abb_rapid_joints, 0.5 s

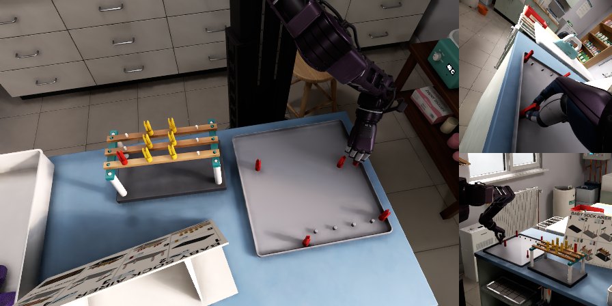R joints 81 1 -133 85 53 -77 146, 485 -18 39, 3 -3 -100, 76 -65 4, 0, tips 13 31 104, 13 47 105, 5 37 61, -9 33 54, -18 33 49. Torso joints 813. Base. Camera 768 -520 809, -50 20 -84, 42 91 -3
MoveAbsJ [80.7,1.2,-132.9,85.2,52.5,-77.2,145.8], vmax, fine, tool0;
g_MoveTo 0.0;
Set_thumb [12.7,31.0,104.4];
Set_index [13.4,47.4,105.4];
Set_middle [5.4,36.8,60.9];
Set_ring [-8.6,33.5,54.2];
Set_little [-18.1,33.0,48.8];
Set_torso [812.7];
Set_base [0.0,0.0,0.0];

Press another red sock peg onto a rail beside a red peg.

MoveAbsJ [86.4,3.3,-131.3,92.0,55.3,-79.5,145.8], vmax, fine, tool0;
Set_thumb [13.6,39.5,101.6];
Set_index [14.4,40.1,103.2];
Set_middle [5.4,36.8,56.8];
Set_ring [-8.5,33.4,50.8];
Set_little [-17.6,33.0,45.6];
Set_torso [815.1];
